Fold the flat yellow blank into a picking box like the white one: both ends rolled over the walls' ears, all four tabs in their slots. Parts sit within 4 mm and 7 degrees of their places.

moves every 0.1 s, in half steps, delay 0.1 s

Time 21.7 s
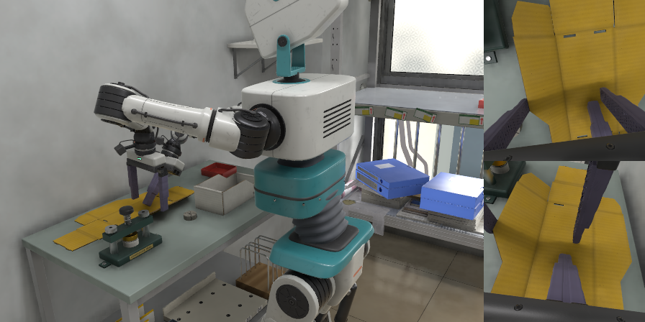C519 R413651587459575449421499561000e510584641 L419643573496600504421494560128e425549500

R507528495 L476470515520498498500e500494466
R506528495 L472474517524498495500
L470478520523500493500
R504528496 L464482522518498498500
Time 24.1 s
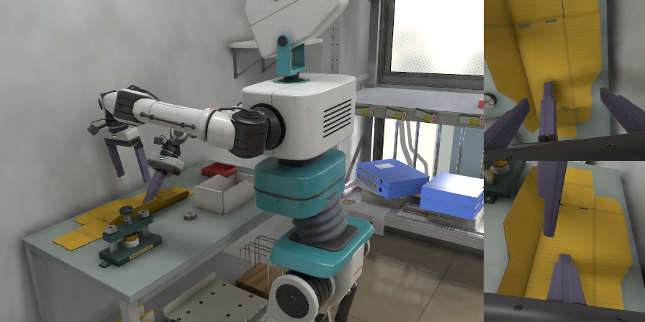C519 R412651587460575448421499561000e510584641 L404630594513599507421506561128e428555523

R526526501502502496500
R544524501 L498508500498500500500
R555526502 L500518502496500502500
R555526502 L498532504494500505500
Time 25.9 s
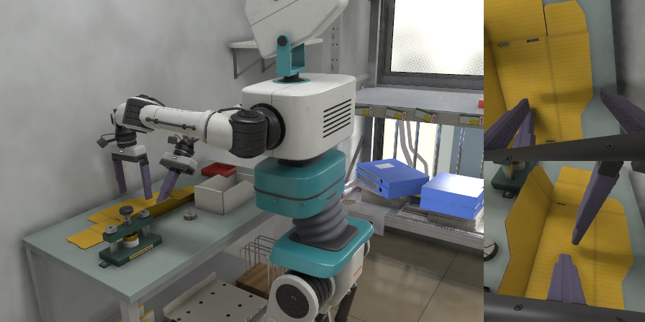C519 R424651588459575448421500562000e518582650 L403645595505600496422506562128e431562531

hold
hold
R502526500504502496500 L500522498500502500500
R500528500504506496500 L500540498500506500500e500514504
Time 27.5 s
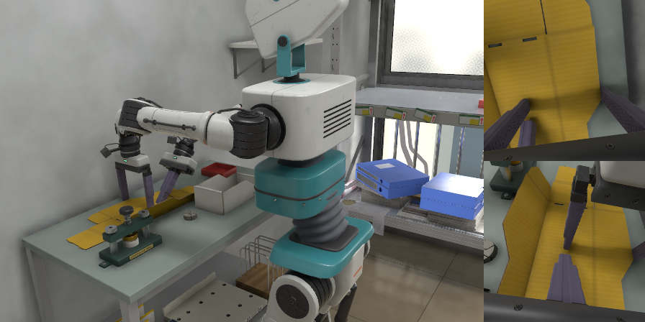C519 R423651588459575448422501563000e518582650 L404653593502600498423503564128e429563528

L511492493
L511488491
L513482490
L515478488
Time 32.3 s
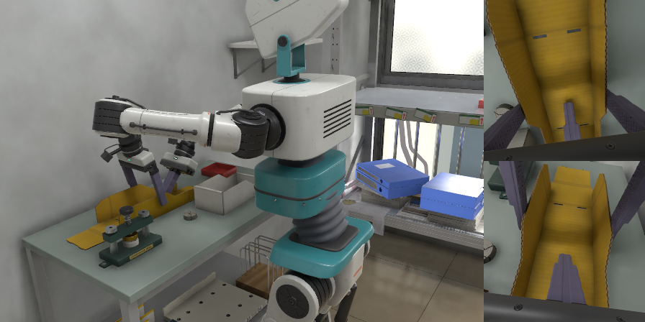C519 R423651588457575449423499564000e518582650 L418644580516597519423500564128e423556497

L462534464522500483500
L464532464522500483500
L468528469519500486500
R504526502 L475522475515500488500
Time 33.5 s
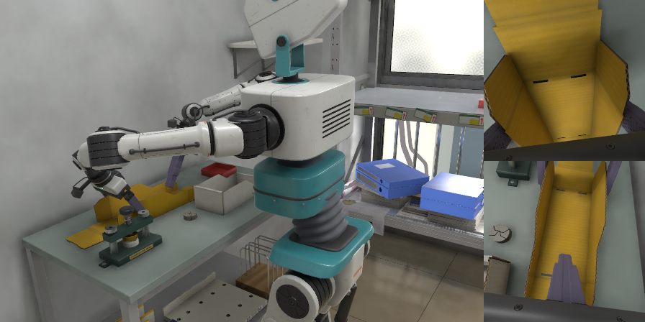C519 R432639598470588463423500564000e520566653 L407652570532587538423500564128e423571483

R509490509
hold
R500502502502500500500
hold
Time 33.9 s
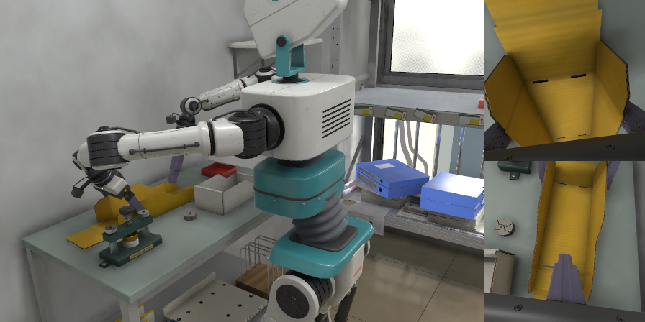C519 R433637600473590467423500564000e519561652 L407652570532587538423500564128e423571483

hold
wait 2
L502500500
L504500500
hold
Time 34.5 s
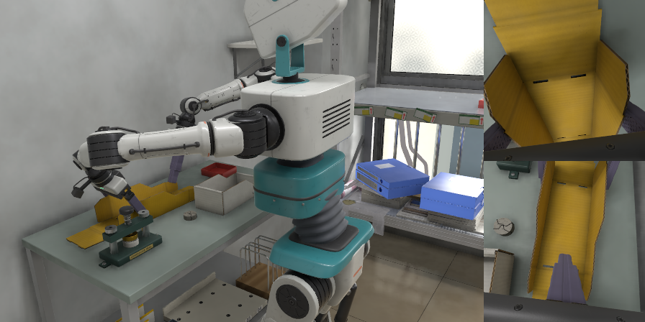C519 R433637601473591468423500564000e519561652 L408652570532587538423500564128e423571483

hold
hold
R505502506502500498540 L500500500500500500490
R509502511504500496540 L502500498500500500490
R514500515504500496540 L502500498500500500490
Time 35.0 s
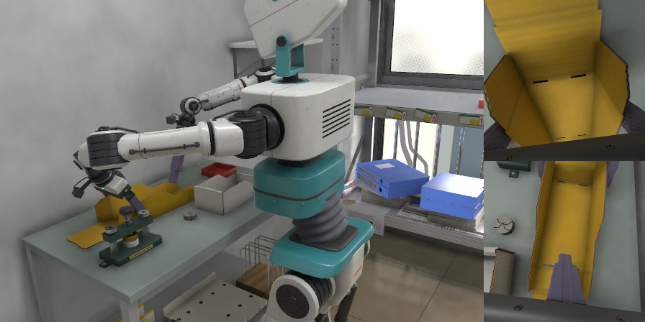C519 R434638601474591469423500564000e519561652 L408652570532587538423500564128e423570483

R516500516506500495540
R518502520507500495540
R521504524509500493540 L500500500500500500490
R521504524507500493540 L500500502500500500490
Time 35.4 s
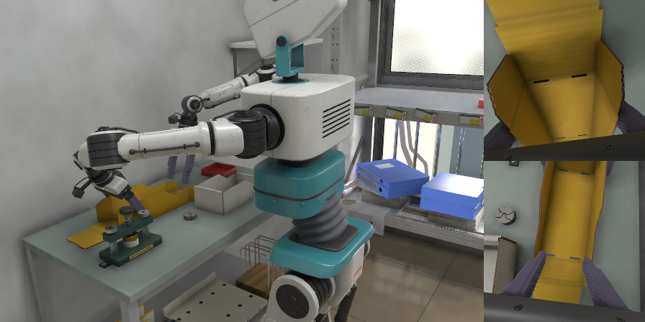C519 R438638605477594473423500564077e520559653 L408652569532587538423500564115e423570482

R521502522507500493540
R518502518507500493521 L500502500
R514502515506500495500 L500504498
R512502513504500498500 L500504498500500500505
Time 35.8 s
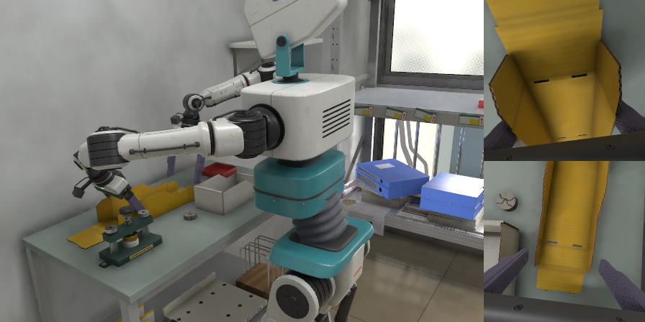C519 R442638610482596478423500564128e522557654 L408652570532587538423500564115e423570482

R507504509504500498500 L500504500
R504524504
R500544502
R500552500
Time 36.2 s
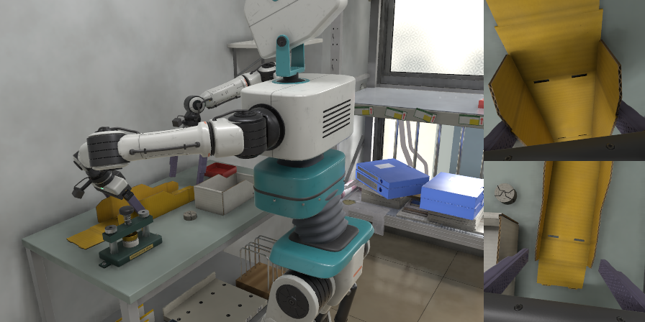C519 R444642612483597480423500564128e522558654 L408652570532587538423500564115e423571482

R500548500
R500528500
R500508500
hold
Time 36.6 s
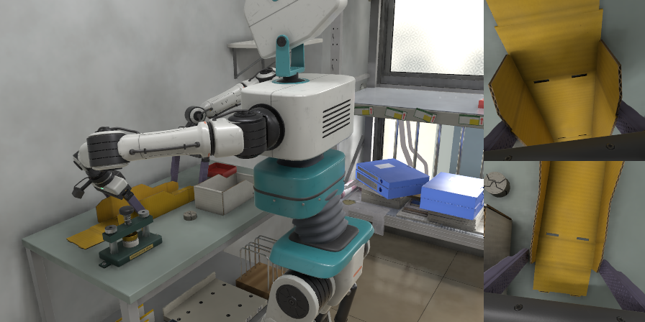C519 R444650612483597480423500564128e521563654 L408652570532587538423500564115e423571482

hold
R498500500500500500460
R498500498500500500460
R498500498500500500460
R498500498
R498500498500500500460
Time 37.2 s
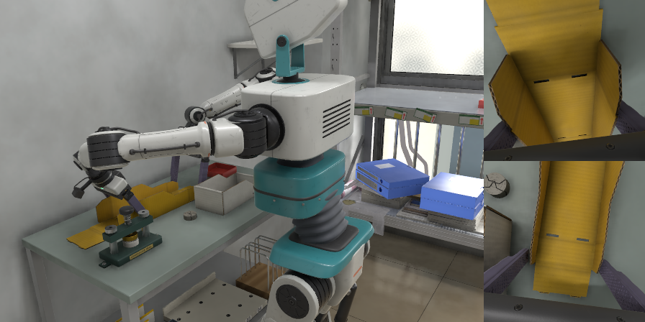C519 R443650611483597480423500564124e520563653 L408652570532587538423500564115e423571482

R498500496500500500490
R496500496500500500490
R495500494500500500490
R493500493500500500490
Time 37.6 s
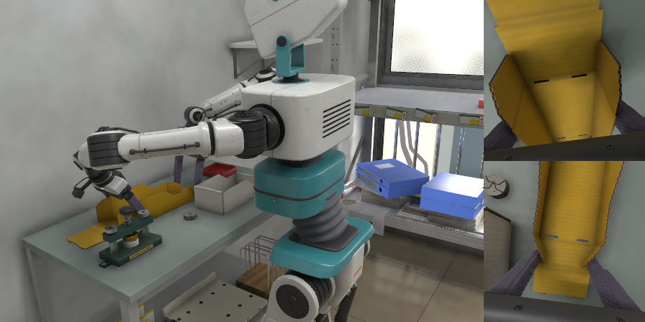C519 R443650611483597480423500564088e520563653 L408652570532587538423500564115e423571482

R491500489e487498489 L502504500
R481500474498500500500e480498482
R470500463498500500490e469502471
R463500454498500500490
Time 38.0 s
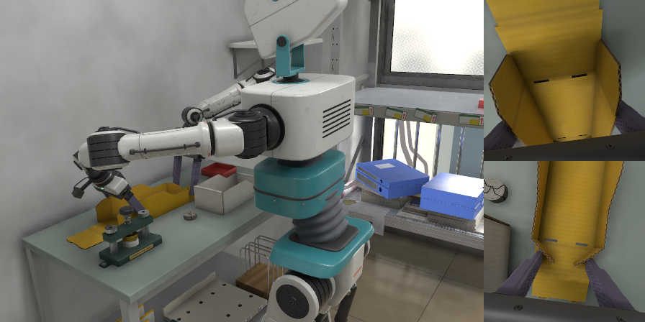C519 R441650609484597481423500564078e517562651 L408652569532587538423500564115e423571482

R460500452498500502486
R462498450
R469498461
R481500478
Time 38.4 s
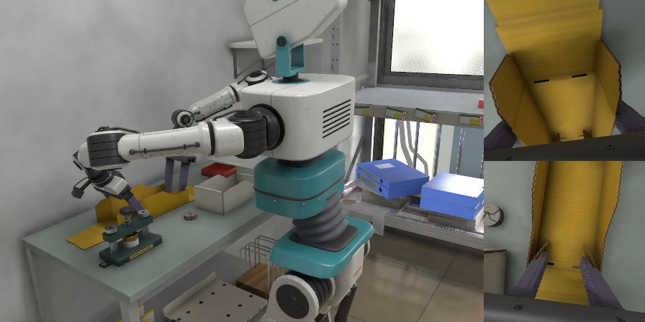C519 R433650599484597480423500564058e510564643 L408652569531587538423500564115e423570482

R496500496500500500500
R516500520
R535500544502500498500
R549500561504500498500
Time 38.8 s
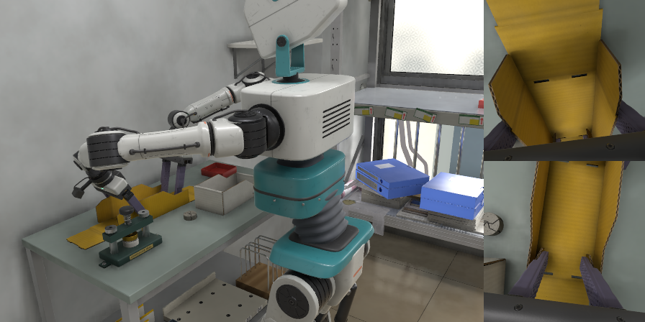C519 R432650598484597480423500564058e509564642 L408652569532587538423500564115e423571482

R556500568506500495500
R549502559
R537502544502500498500
R521500524502498498500
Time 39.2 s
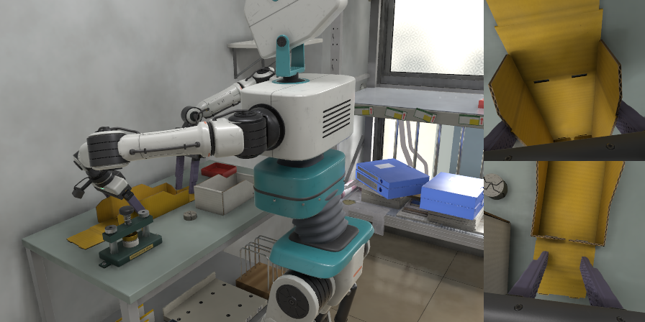C519 R444650612486598483423500564058e519562652 L408652570532587538423500564115e423571482

hold
hold
hold
hold
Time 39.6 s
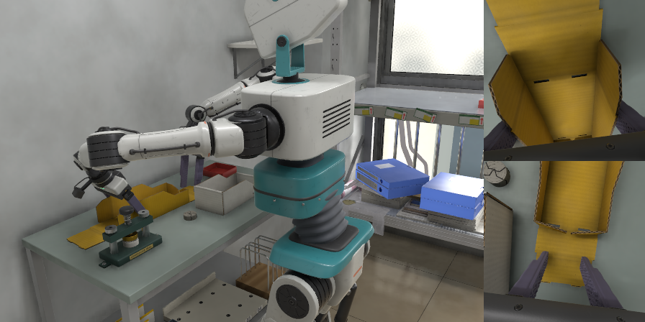C519 R446650615487598484423500564058e521561654 L408652570532587538423500564115e423571482

R502502504504502498540
R505502507507502493540
R505502509511500491540
R507504511513500488540
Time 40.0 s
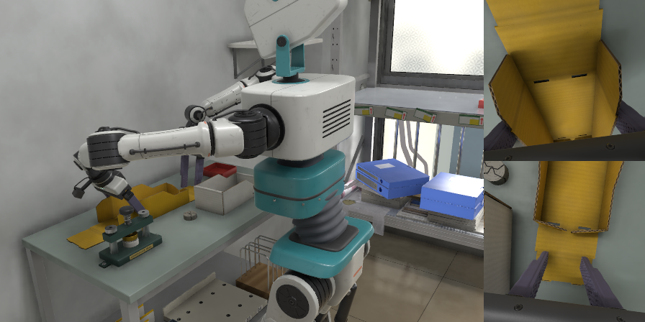C519 R447650616489598486423500564062e520560653 L408652570532587538423500564115e423571482

R509506511515500488540
R509504511513500490530
R507502511511500493500
R503502508507500493500
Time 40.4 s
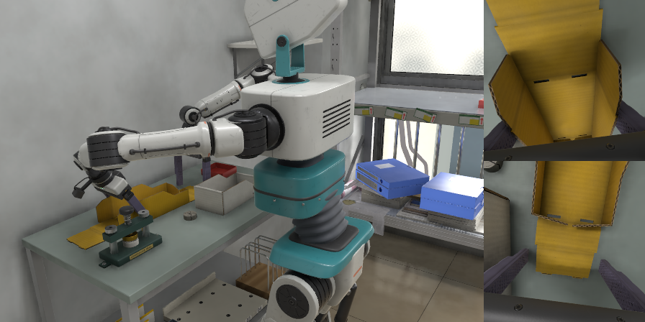C519 R449651618497600496423500564128e516559649 L408652570532587538423500564115e423571482

R502508504e489498489
R502514500 Le498496504
R500514500
R500514500
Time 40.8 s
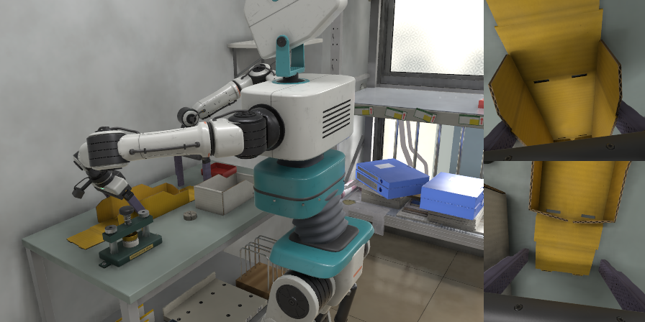C519 R449653619500600500423500564128e514558647 L408652570532587538423500564115e423570482

R498508500
R498504500
hold
hold
R500504500500500500474
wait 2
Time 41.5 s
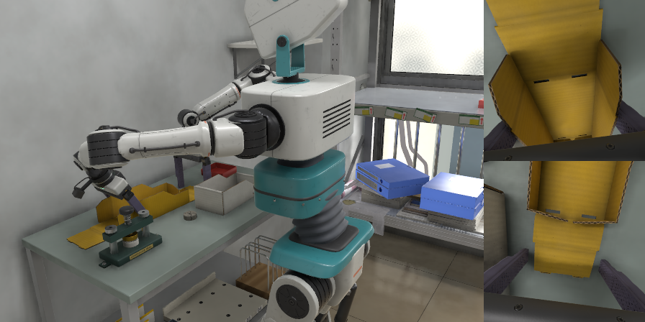C519 R449654619500600500423500564128e514559647 L408652569532587538423500564115e423570482

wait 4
R500504500500500500496
hold
hold
R498490500
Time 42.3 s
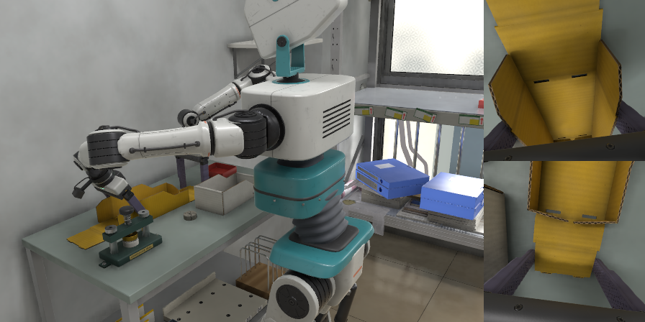C519 R449654619500600500423500564105e514559647 L408652570532587538423500564115e423570482

R496474498
R493466495
R491466489
R486464483
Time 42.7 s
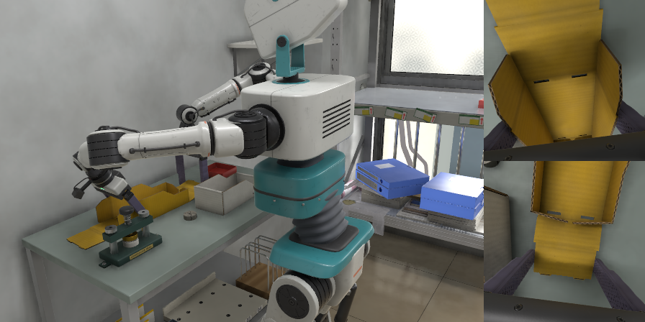C519 R449649618501600500423500564105e514557646 L408652570532586539423500564115e423570482

R479462476
R474464467498500502500
R469468459
R465476458
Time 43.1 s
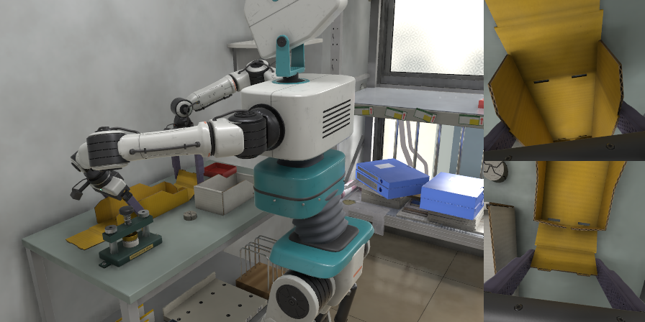C519 R445642614501600501423500564105e511554643 L408652569532586539423500564115e423570482

R472488467
R481498478
hold
hold
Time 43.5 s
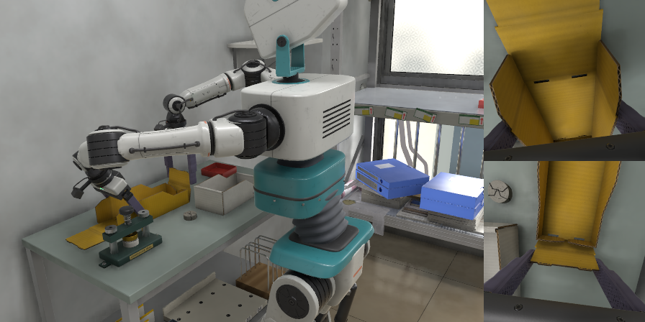C519 R441638608501600500423500564105e507554638 L408652569531587538423500564115e423570482

hold
R502508504500498502523
R507510507
R510512513
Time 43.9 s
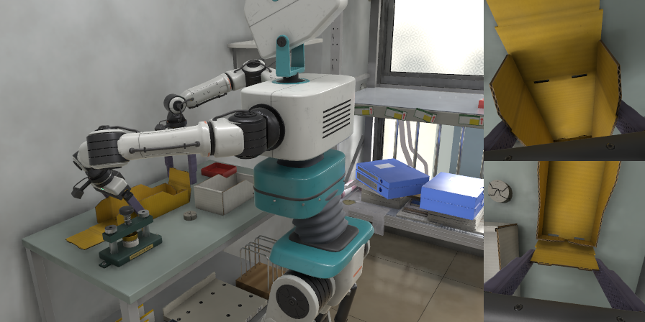C519 R441639609500600500423500564105e508554638 L408652569531587538423500564115e423570482

R514514517500498500500
R516516520
R519516524500500502500
R523516528496500504500
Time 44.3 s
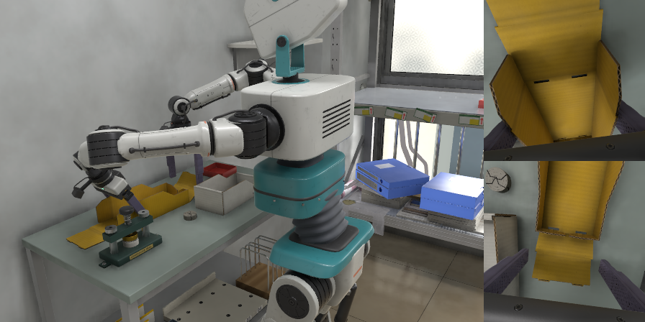C519 R444641613500600500423500564128e510554642 L408652569532587538423500564115e423570482

R528514535493500505500
R535518544489500507500
R540520548489500509500e563506555
R535518540491500509500e555506544
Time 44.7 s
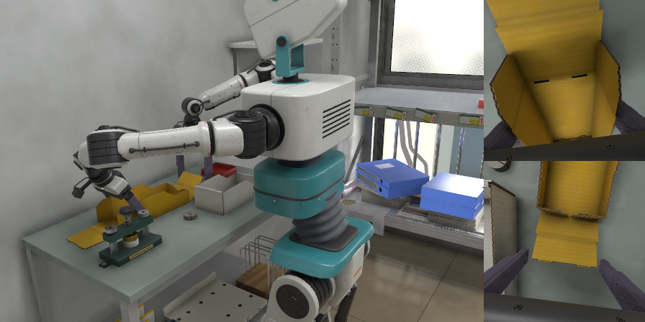C519 R451645621495600494423500564128e519555651 L408652569532587538423500564115e423570483

R523512530493500507500e540508530
R512508517
hold
R500500500
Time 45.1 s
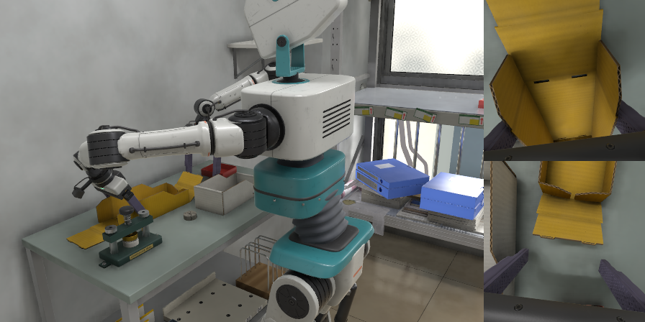C519 R456647627491599489423500564128e529557659 L408652569532587538423500564115e423570482

hold
R500500500500500500460
R500500500500500500460
R500500500500500500460
hold
R500500500500500500460
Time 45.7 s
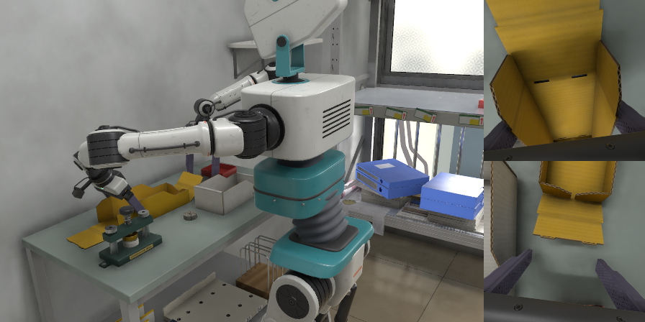C519 R456647627491599490423500564105e529557659 L408652569532587538423500564115e423570483

R498500500500500500460
R498500500500500500460
R500500500500500500460
R500500500500500500479
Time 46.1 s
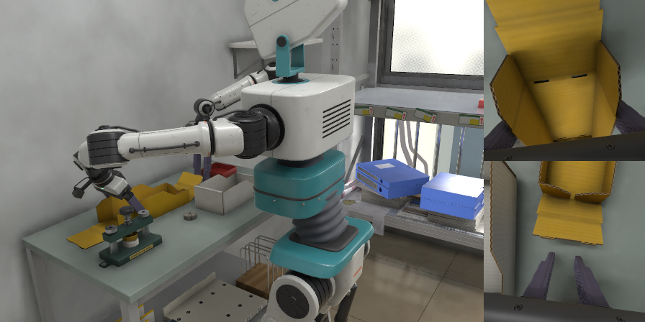C519 R456647627491599490423500564025e529557659 L408652569532587538423500564115e423570482

R500500500
R498500496
R486496483
R475490471500500498500
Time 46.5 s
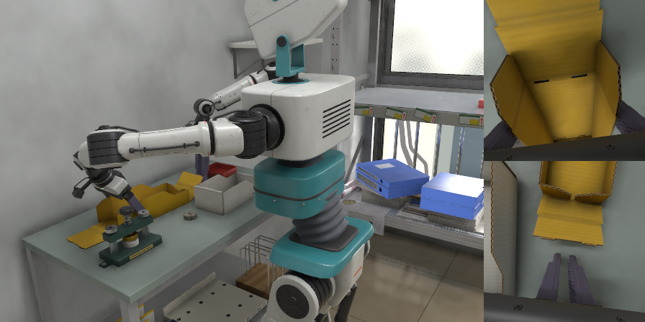C519 R455647626491599490423500564014e529557659 L408652569532587538423500564115e423570483

R470478465504500496500
R472464465506500495500
R470462463506500497500
R467468461504500498500
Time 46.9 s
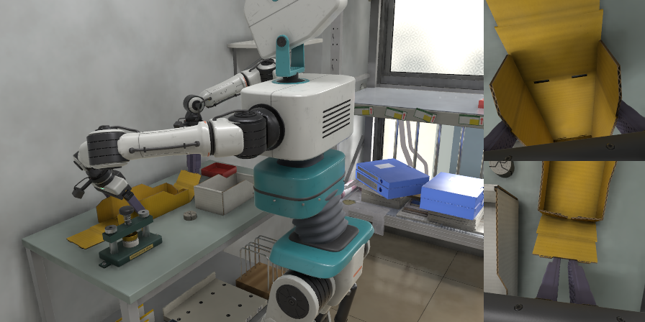C519 R449641618493599492423500564014e521554653 L408652570532587538423500564115e423570483

R465476458506500495500
R463484458507500493500
R467492461507500493500
R472498467507500495500
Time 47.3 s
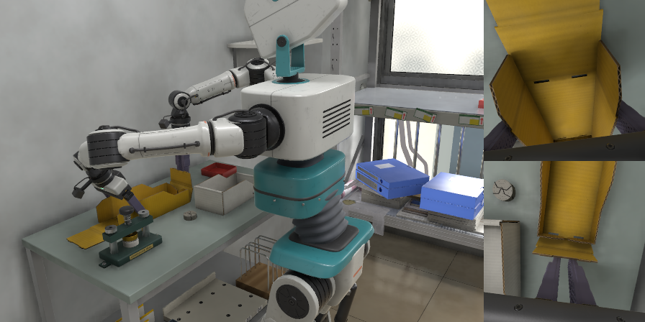C519 R441636609498600497423500564014e511552642 L408652569532587538423500564115e423570483

R475502471506500497500
R477506472
R477512474
R479518474
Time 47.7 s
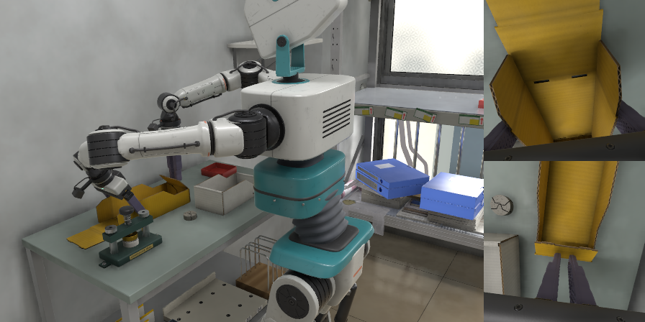C519 R436637603500600500423500564014e504554633 L408652569532587538423500564115e423570483

R481524476
R484530482
R486530485
R486530487
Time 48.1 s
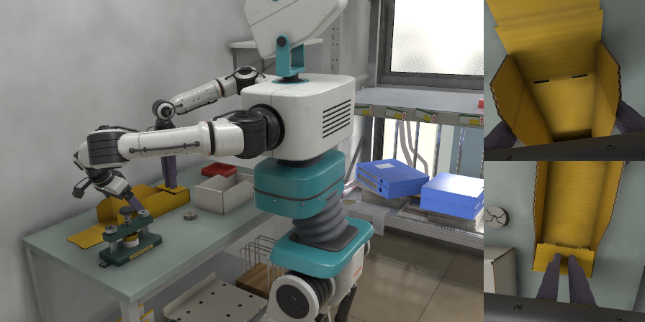C519 R433642599500600500423500564014e500558627 L408652569532587538423500564115e423570482

R489534489
R491538491500500500500
R496542496
R498540498502500498500
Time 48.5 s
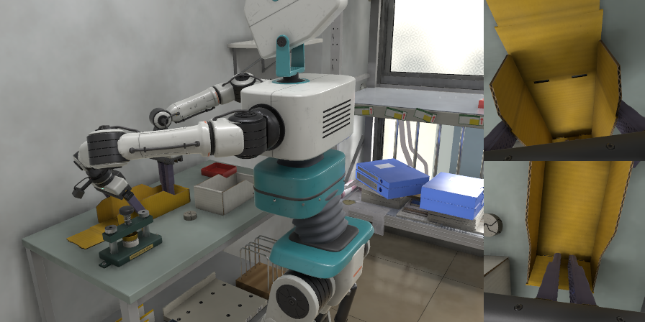C519 R430648596500600500423500564014e498562623 L408652569532587538423500564115e423570483

R502530504
R505516507502500500500
R510508515 L498504498
R517504522 L495504494
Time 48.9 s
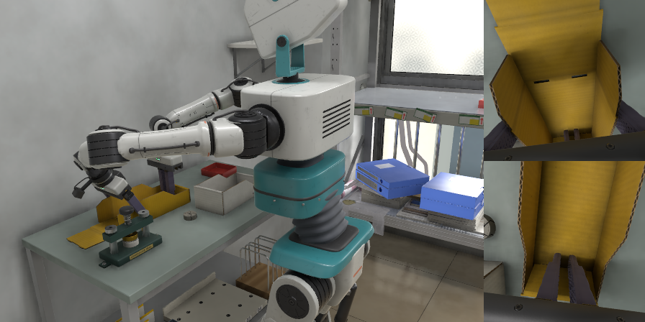C519 R431653596501600501423500564014e497566622 L408652570532587538423500564115e423570483

R522504532506500495500 L493504491
R524504534509500493500 L488504487
R522500534511500493500 L486504485
R522498532511500491500e500488498 L484504484
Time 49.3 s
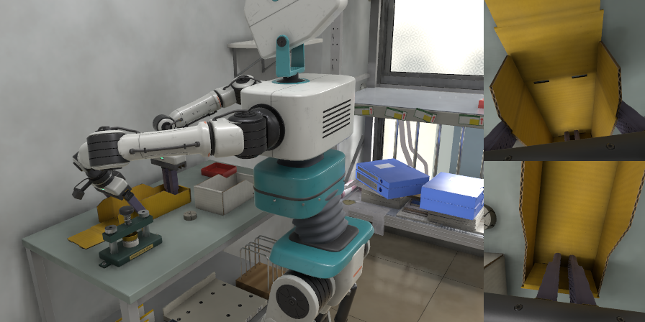C519 R434653599502600502423500564014e499565625 L409652570533586539423500564115e423570482

R515498524 L484504484
R513500523 L484504484
hold
hold
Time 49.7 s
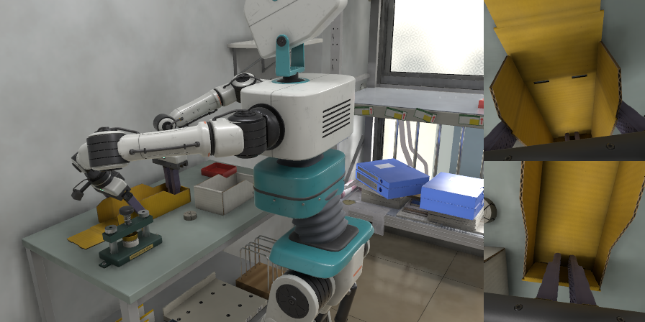C519 R435653601503600504423500563014e499563626 L409652569534585540423500564115e423571482

hold
R506502513507502495540 L489510489
R499500506507502495540 L496514496
R497492506510500501540 L496514498
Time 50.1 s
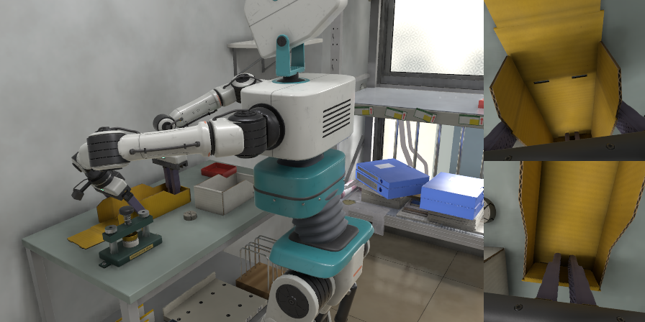C519 R435653601504600505423500564014e499563625 L409652570533586540423500564115e423571482

R495482507513498509540
R495476507516498514537
R493474507518498520500
R491476509519498522500
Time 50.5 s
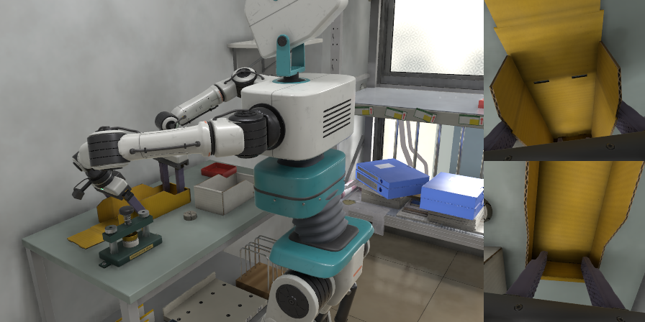C519 R434649602495599515423487563062e499559625 L409652570533586539423500564115e423570482

R491478509519496522500
R491480511521496522500 L496514496
R491482513521498522500
R492488515521504522500 L493514495
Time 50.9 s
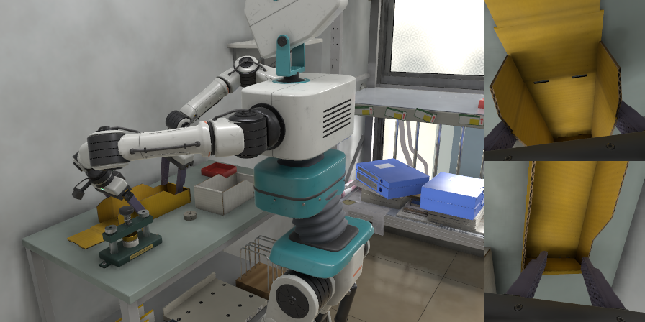C519 R432644603477593528426464558062e501549625 L409652570533586539423500564115e423570482

R494492517520510518500
R498496518513522509500e492508485 L491514493
R504502522506530501500e491522491 L491514491
R506510521502522500500 L488512487
